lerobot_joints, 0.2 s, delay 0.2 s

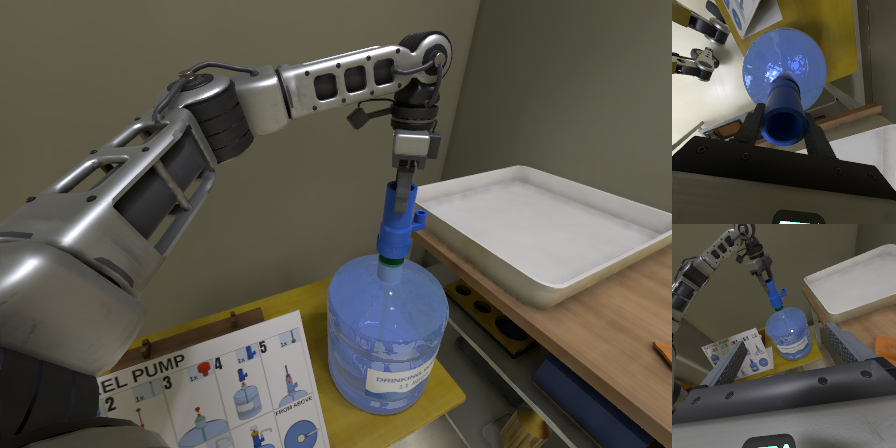R joints -14 68 54 138 -58 62 -7, 322 -217 1153, 52 79 -33, 81 -58 -11, 110. L joints 107 32 -92 70 -78 102 153, 531 198 1053, -1 1 -100, 92 40 -1, 52. Torso joints 371. Base. Head 34 32. Camera 114 51 1266, 70 48 -53, 57 -82 0
{"right_j1.pos": -14.0, "right_j2.pos": 68.2, "right_j3.pos": 53.7, "right_j4.pos": 138.0, "right_j5.pos": -58.1, "right_j6.pos": 62.2, "right_j7.pos": -7.2, "right_grip.pos": 100, "left_j1.pos": 107.3, "left_j2.pos": 31.6, "left_j3.pos": -92.4, "left_j4.pos": 70.4, "left_j5.pos": -78.2, "left_j6.pos": 101.7, "left_j7.pos": 153.2, "left_grip.pos": 47, "t1.pos": 371.3, "forward.pos": 0.0, "left.pos": 0.0, "turn_left.pos": 0.0, "pan.pos": 34.5, "tilt.pos": 32.2}

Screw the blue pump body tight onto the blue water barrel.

{"right_j1.pos": -14.0, "right_j2.pos": 68.1, "right_j3.pos": 53.8, "right_j4.pos": 138.0, "right_j5.pos": -58.1, "right_j6.pos": 62.3, "right_j7.pos": -7.2, "right_grip.pos": 100, "left_j1.pos": 104.4, "left_j2.pos": 33.1, "left_j3.pos": -93.2, "left_j4.pos": 73.5, "left_j5.pos": -79.8, "left_j6.pos": 98.1, "left_j7.pos": 154.6, "left_grip.pos": 43, "t1.pos": 371.3, "forward.pos": 0.0, "left.pos": 0.0, "turn_left.pos": 0.0, "pan.pos": 34.3, "tilt.pos": 32.2}
